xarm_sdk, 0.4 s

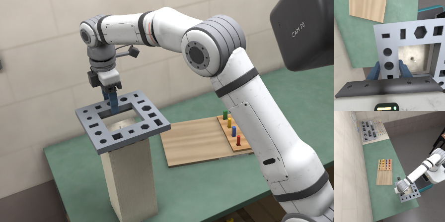R 665 150 1135, 0 -1 -100, -99 11 0, 50. Camera -229 483 1738, 72 -41 -56, -54 -84 -7
arm.set_servo_cartesian([664.8, 150.3, 1134.8, -179.9, -0.7, -96.1])
arm.set_gripper_position(386)

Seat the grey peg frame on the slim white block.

arm.set_servo_cartesian([660.6, 157.9, 1107.7, -180.9, -0.9, -96.1])
arm.set_gripper_position(290)
